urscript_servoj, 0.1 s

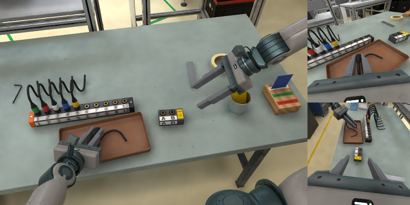R joints 124 17 -118 121 -91 18 29, 489 148 137, 12 70 -71, 99 -16 0, 75. L joints 58 109 -82 124 133 -10 129, 489 506 44, 78 -37 -50, -43 -90 0, 20. Torso joints 587. Camera -13 423 811, 60 -14 -79, -24 -97 -1
servoj([2.1630, 0.2941, -2.0578, 2.1085, -1.5834, 0.3059, 0.5000]) # right
rq_move(106) # right
servoj([1.0197, 1.8997, -1.4238, 2.1621, 2.3172, -0.1785, 2.2576]) # left
rq_move(214) # left
set_torso([0.587])

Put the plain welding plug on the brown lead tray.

servoj([2.1626, 0.2960, -2.0576, 2.1102, -1.5836, 0.3066, 0.4993]) # right
servoj([1.0897, 1.8854, -1.5234, 2.1465, 2.3420, -0.1660, 2.1949]) # left
rq_move(254) # left
